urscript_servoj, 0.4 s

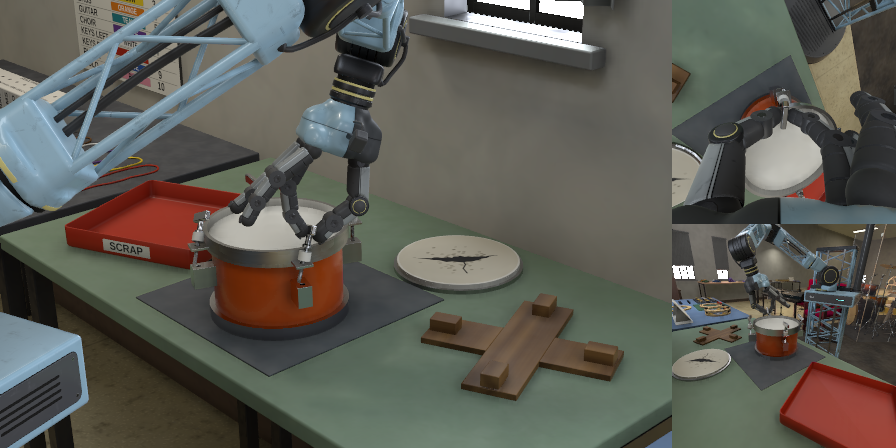R joints 53 57 66 96 -38 80 -108, 649 -96 974, -35 16 -92, -60 72 35, 4, tips 0 -14 175, 30 95 176, 0 13 177, -30 103 173. Torso joints 496. Camera -557 -877 1555, 79 49 -37, 52 -86 -3
servoj([0.9224, 0.9916, 1.1473, 1.6817, -0.6684, 1.4034, -1.8776])
rq_move(249)
set_thumb([0.000, -0.014, 0.175])
set_index([0.030, 0.095, 0.176])
set_middle([0.000, 0.013, 0.177])
set_ring([-0.030, 0.103, 0.173])
set_torso([0.496])

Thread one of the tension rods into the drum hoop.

servoj([1.0339, 0.9122, 1.2062, 1.8475, -0.7326, 1.1845, -1.8579])
rq_move(255)
set_thumb([0.000, -0.007, 0.172])
set_index([0.030, 0.094, 0.176])
set_middle([0.000, -0.001, 0.172])
set_ring([-0.030, 0.107, 0.170])
